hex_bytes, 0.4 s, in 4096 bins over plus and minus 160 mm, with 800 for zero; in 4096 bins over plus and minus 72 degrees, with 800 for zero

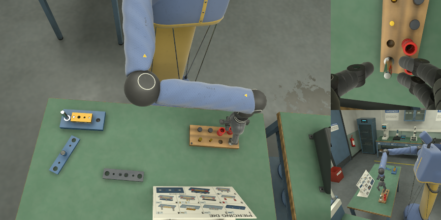R 415 1148 383, 8 99 -9, 5 8 100, 39, tips 0 -31 177, 15 30 178, -15 30 178. Base. Camera 1323, 7 91 40, 100 -7 0

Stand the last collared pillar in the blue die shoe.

5C57EE92F77B878800BDA8008008008008008008008008007FF7FE7FE
